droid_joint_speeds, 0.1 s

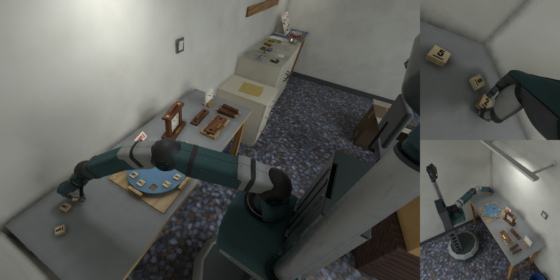R joints -24 73 50 18 -12, 756 319 20, 8 -11 -99, 83 56 0, 16, tips 15 24 125, 15 65 126, 6 44 74. Torso joints 650. Base. Camera 70 435 847, 34 -65 -68, -84 -54 9

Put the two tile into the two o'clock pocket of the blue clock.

[0.00, 0.00, 0.00, 0.00, 0.00, 0.99, 0.005, 0.020, -0.003, 0.005, -0.017, -0.005, 0.000, 0.000, -0.010, 0.000, 0.000, 0.000, 0.00]
